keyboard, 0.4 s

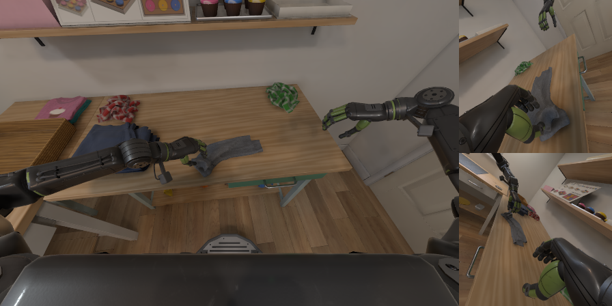R 381 406 389, -33 94 11, -89 -34 30, 58, tips 15 10 125, 21 83 126, 4 83 126, -12 83 122, -28 86 109. L -120 493 322, 20 96 17, -74 27 -61, 31, tips 16 -26 123, 21 -71 125, 4 -73 125, -13 -76 122, -27 -78 110. Base. Head 0 54. Camera 1420, 0 81 58, 100 0 0

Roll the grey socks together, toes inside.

L> f20 z11
